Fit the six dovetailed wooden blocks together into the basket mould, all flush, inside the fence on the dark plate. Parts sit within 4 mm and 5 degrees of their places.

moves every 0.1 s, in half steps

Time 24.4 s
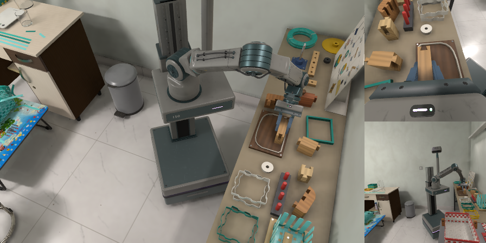C552 R587766438471571435408499540031e547665443

hold
hold
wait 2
R500502500502500498540
hold
hold
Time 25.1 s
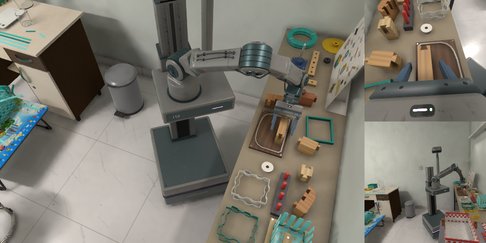C552 R587766438472571436408500540071e547665443

R498498500500500500500
hold
R500498500
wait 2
R500468500
R499436494
R504424463502504500500e459458493
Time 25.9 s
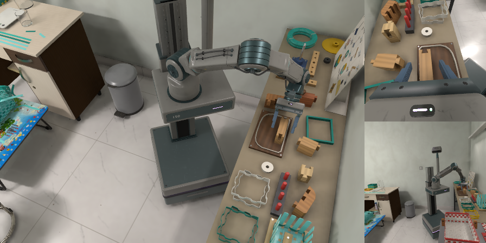C552 R587760438472571436408500540071e545661444

R512438430504508500500e459476477
R518462399506512497500e466496466
R519482391505514495500e476512465
R519496385505516495500e485526461
R521500385505518495500e492534463
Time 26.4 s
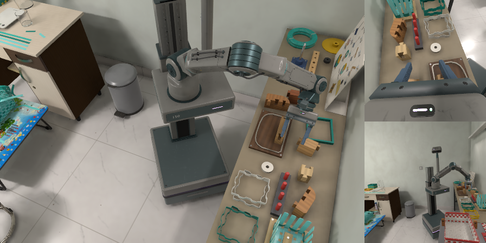C552 R591751415467575442413499549071e537661436

R521500385505518495500e498540464
R519502387505516495500
R519502389505516495500
R519502393505516495500
R516504401505512495500
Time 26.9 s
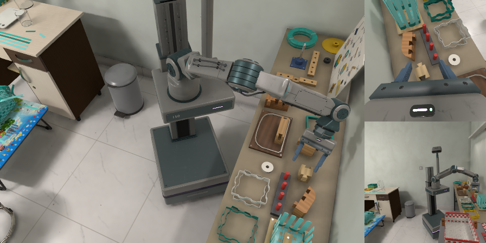C552 R596751389462579451421499561071e538672428

R512508412503510496500
R503512427
R499516442500504498500
R495516460
R493514475
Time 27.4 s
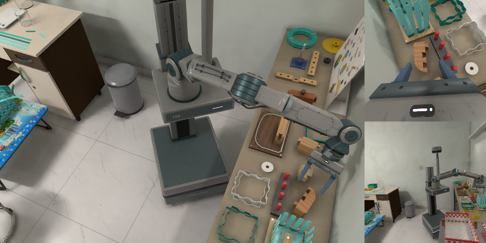C552 R597755369461581457425500567071e541683425

R495510489
R497502494
hold
hold
hold
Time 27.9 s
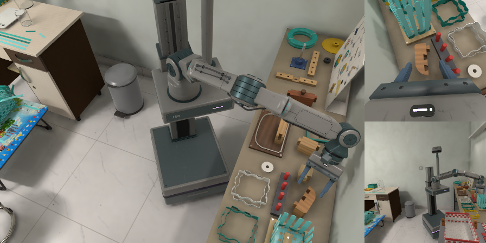C552 R596756367461581456425500566071e541684424

R496516482500500500492
R492532465500498500500
R489550461
R489552471
R492548485
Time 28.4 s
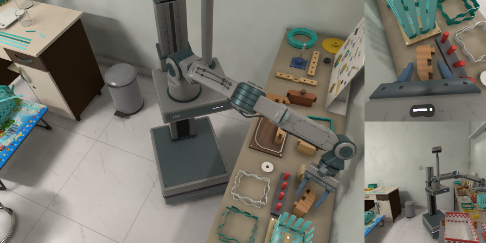C552 R594765360461581456425500566063e541691422

R495536491
R498522496
hold
hold
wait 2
R498500500500500500460
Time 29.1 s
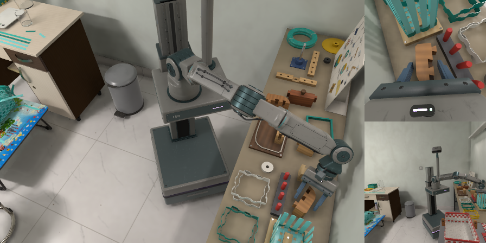C552 R594769359461581456425500566063e541694422

R500500500500500500460
R500498500500500500460
R500500500500500500490
R500498500500500500490
R500498500500500500490
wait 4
R498500500
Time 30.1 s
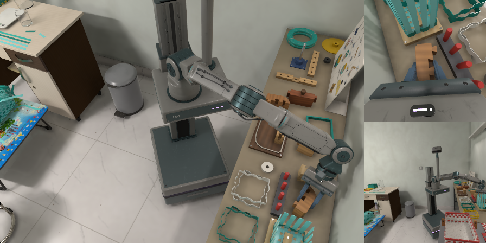C552 R594769359461581456425500566039e541694422

R498494500
R498470500
R500444502
R499426508500494500500
R500426516500488500500
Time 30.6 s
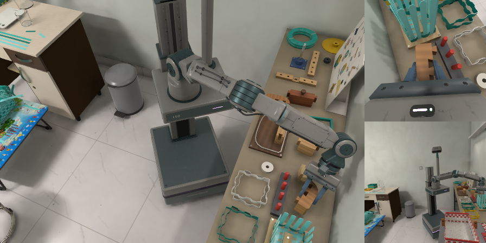C552 R594758360463581455423500564039e540688422

R498434530500476500500
R497446547500468500500
R497460557500462500500e446422502
R497470563502460500500
R498480565502460502500
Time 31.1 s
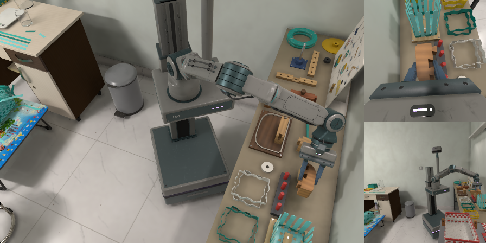C552 R593747373478581446407500538039e528668423

R498482569500462502500
R501488572500462500500
R499490573500462500500
R497494575502462500500
R499496577502460500500
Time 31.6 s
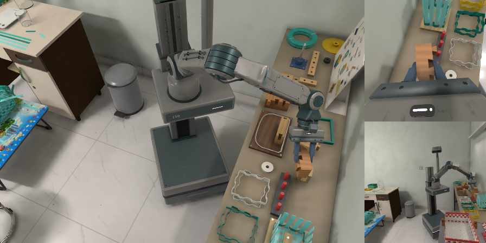C552 R593745391498581442400500504039e519654428

R497498577500460500500
R497498577500462502500e472468517
R495498579500462502500e474472515
R497500579500462500500
R495500579500460500500
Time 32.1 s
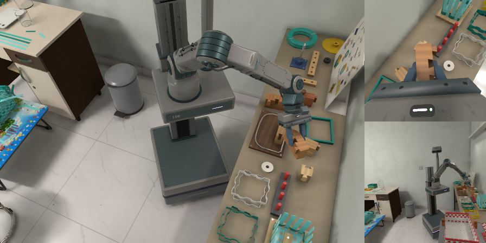C552 R592744409515581443404500473039e512646433

R495500579502460500500
R495500579502462500500
R493500579500462500500
R496500581500460502500e482482516
R496500581500460502500e481486512
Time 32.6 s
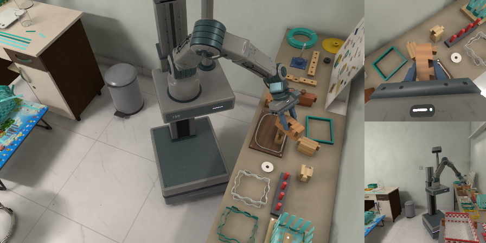C552 R591745430534581452419500442039e507639439

R493500579500462500500e483486512
R493498579500462500500
R492496582500462500500
R494496581502462500500
R493494575500464500500
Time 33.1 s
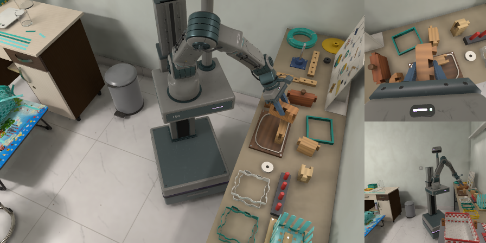C552 R589744452549581468445500416039e504636443

R494496567500468500500
R496504553500474500500e499504494
R496514537502482500500e508514481
R498520518e514518478
R499518506
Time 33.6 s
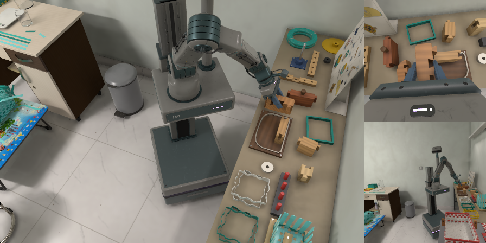C552 R588747462554581477460500408039e504636442

R500510500
hold
hold
hold
hold
R500510500
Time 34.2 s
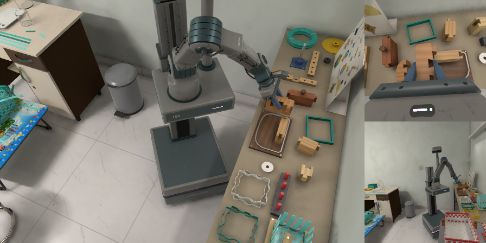C552 R588748462553581477460500409039e505638440

R502520502
R502528500498498500500
R500528500
R498526500
R500524502
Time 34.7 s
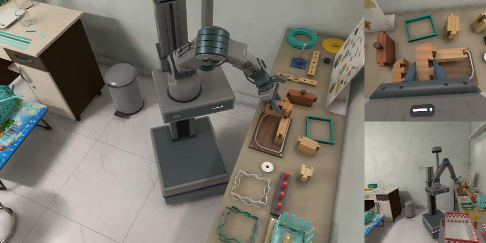C552 R589754462554581476460499408039e510643435

R500518500
R498514500
hold
hold
hold
hold
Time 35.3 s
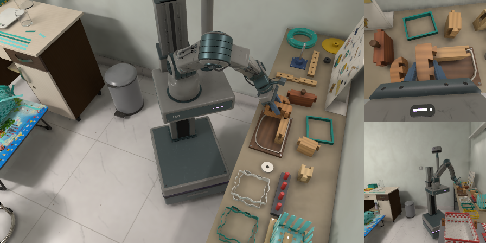C552 R589757462553581476460499408039e513646433

hold
R500506498
R500512498
R500516498
R500512500
R500506500
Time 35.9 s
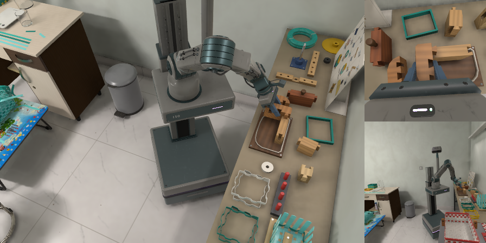C552 R589760462553581476460499408039e514649431

hold
hold
hold
R500508500
R500520500
R500526500
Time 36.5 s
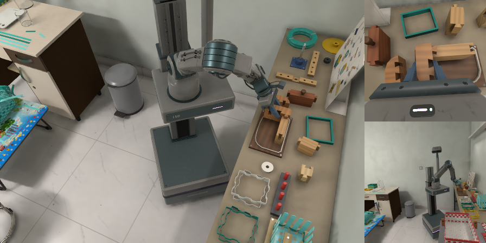C552 R589763462553581476460499408039e516651430

R498522500
R498518500
R498514500
hold
hold
hold
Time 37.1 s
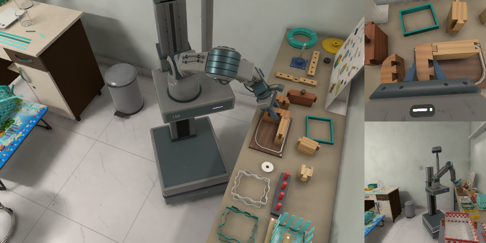C552 R589766462554581476460499408039e518656427

hold
hold
R500504500500500500531
hold
R500502500
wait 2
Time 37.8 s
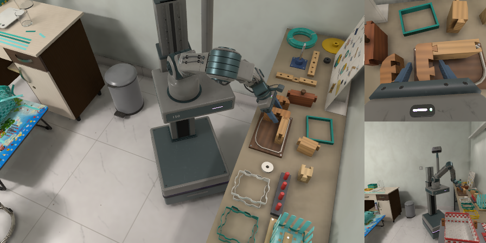C552 R589766462554581476460500408070e519656427

hold
R500470500
R500440498500502500500
R503432488500508500500
R509448473500514500500
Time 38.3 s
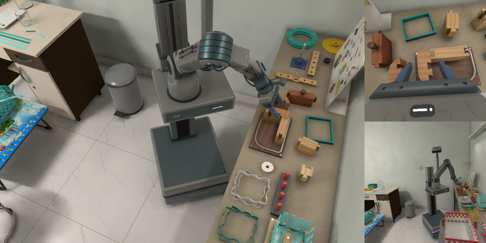C552 R589756460553581474457500410070e513647433

R517466454500524498500
R521476443500534496500
R521486439498538496500e512506499
R519492439498540496500
R515496442498540498500
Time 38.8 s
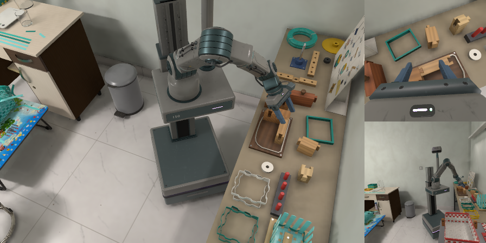C552 R594751446545579459432500427070e513644435

R516496446498540498500
R516498448496538498500
R514500450496538497500
R512500450496540497500
R512498452496540498500
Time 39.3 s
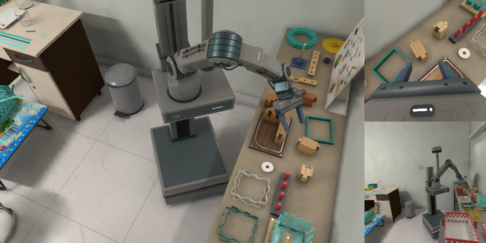C552 R598751433529577443411500454070e520648436

R512498452498540498500
R512498452496540498500
R512498452496538498500
R512500452496538498500e531530492
R512498450496540498500e529532490
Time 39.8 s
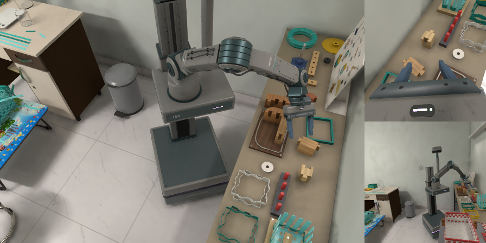C552 R601751422511575435401500484070e528654435

R512500450496540498500
R512500450496538500500
R512502446496538500500
R509504443496538500500
R509508441496536500500
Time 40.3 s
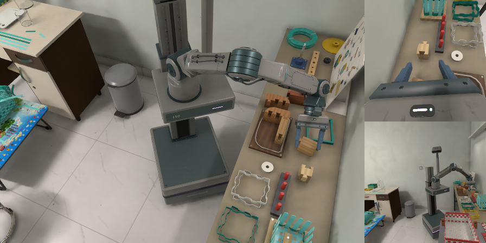C552 R604752407485573433402499522070e537663434

R506510447496530500500
R503514453498520500500
R500514466498510498500
R497514474
R498508486
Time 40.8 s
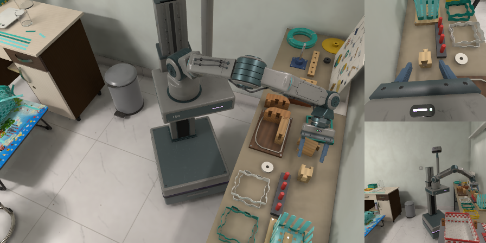C552 R604755397476572435406500534070e541670432

hold
hold
hold
hold
R497514490500500500496
R494530481
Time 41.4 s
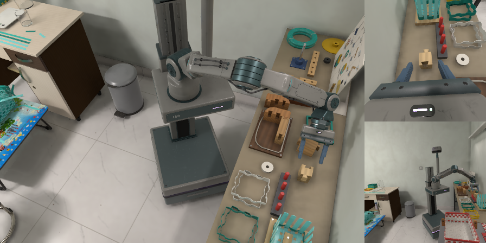C552 R604757396477572435406500534066e541671431

R491542473
R489544471
R491540473500498500500
R491536475
R494528483e498522486
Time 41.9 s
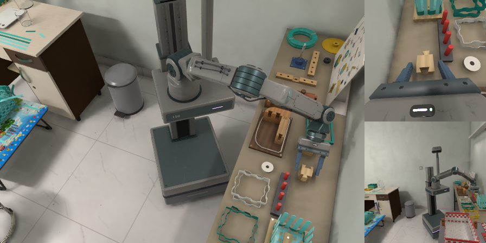C552 R602767389477572435406500533066e541677428

R494520487
R497512492
hold
hold
hold
R498500500500500500460
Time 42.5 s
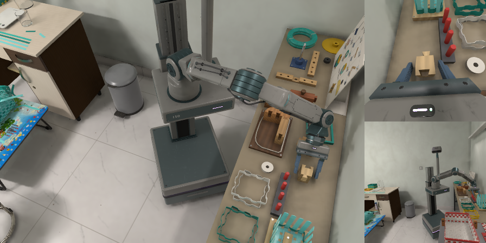C552 R601769388477572435406500533066e540679426

R498500500500500500460
R500500500500500500460
R500498500500500500490
R500498500500500500490
R500500500500500500490
R500500500
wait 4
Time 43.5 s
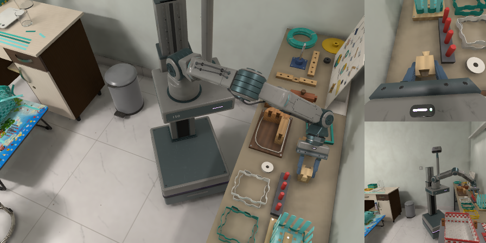C552 R601769388477572435406500533043e540679426

R500466500
R500434500
R498412502500498500500
R498418502500494500500
R500432504500484500500
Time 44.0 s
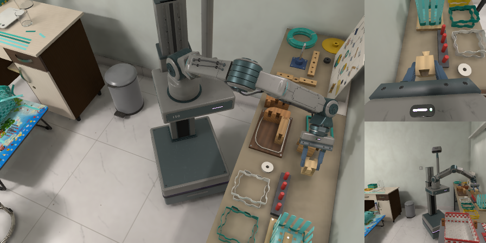C552 R601753388479572434405500530043e536670428

R501450508500474500500
R497462512500464500500
R496468519500460500500e450454500
R495472525500458502500
R493478527500460502500
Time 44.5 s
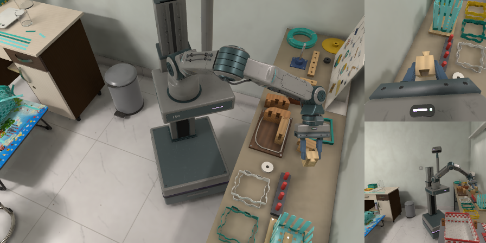C552 R601745392499572431400500501043e525658430

R493482529500460500500
R491488529500460500500
R494490531500458500500
R494492531500458500500
R492494531502458500500
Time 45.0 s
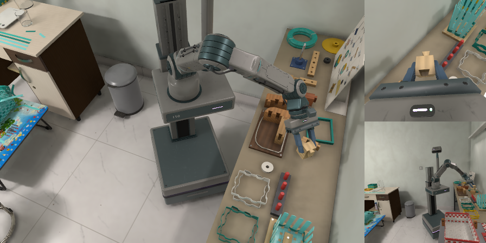C552 R599741399524572434406500466043e513648432

R491498529502458502500e451480498
R493498529500460502500
R494500531500460500500
R494498531500458500500
R492500531500458500500
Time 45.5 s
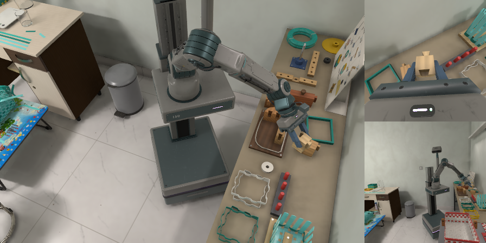C552 R597741408547572449427499432043e502643432

R491500529500458500500
R492500531500460500500
R490500531500460500500
R490500531502458500500
R490500531502458500500
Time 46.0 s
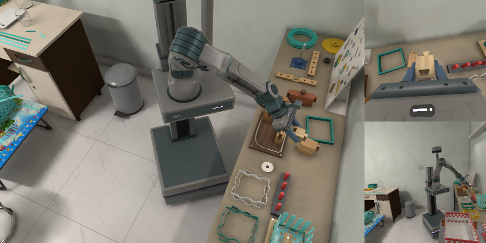C552 R595741416562572470456500410043e492641432

R490500531500460500500
R490500531500460500500
R490500531500458502500
R488500532500458502500
R488500532500458500500
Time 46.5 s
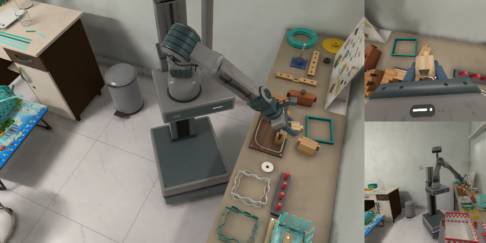C552 R593741423568572491488500401043e487640434

R488502532500460500500
R486502532500460500500
R486500534500458500500
R486498534500458500500
R484500532500458502500
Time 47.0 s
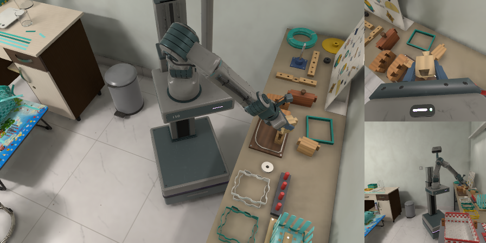C552 R589741432567572519527499404043e485639434

R484500536500460502500
R484500534502460500500
R482500534502458500500
R480500535500458500500
R480500537500458500500
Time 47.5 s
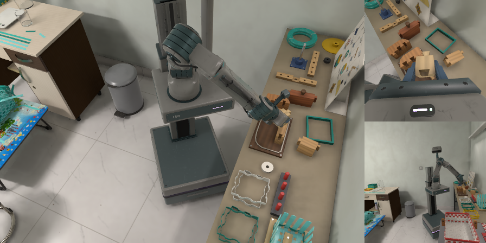C552 R584741441556572541560499420043e488640434

R480500537500460502500
R480502537500460502500
R478502539500458500500
R475504541500458500500
R476506537500462500500
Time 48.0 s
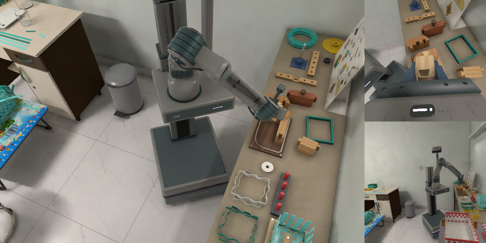C552 R579741451537572558585500447043e491641432

R478508537500466500500
R481514530500476500500
R487520524500488500500
R493524513500496500500
R498522504
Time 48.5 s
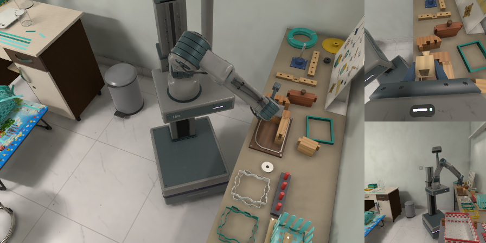C552 R575746457528572563591499459043e494644430

hold
R500504500
hold
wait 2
R502510502
R505520505502500500500
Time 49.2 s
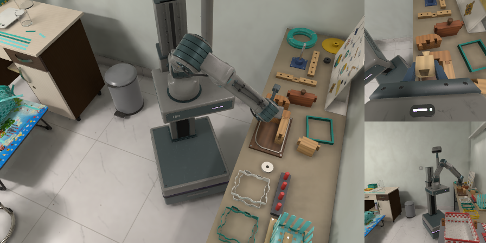C552 R576748458528572563591499459043e495645429

R504528503
R502530502502500500500
R500528500
R500524500
R500518500
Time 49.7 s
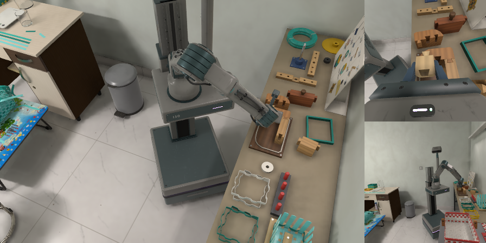C552 R576755458528571564591500459043e498650424

R498514500
hold
hold
R500500500
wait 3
R500504500
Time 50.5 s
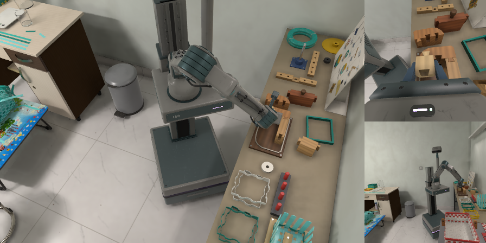C552 R576757458528571564591500460043e498651423

R500510500
R500514500
R500512500
hold
hold
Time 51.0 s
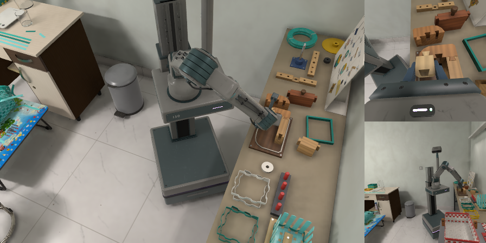C552 R576759458528571564591500459043e499653422

hold
R498510500
R498520502
R500526502e502524484
R500522500e502522486
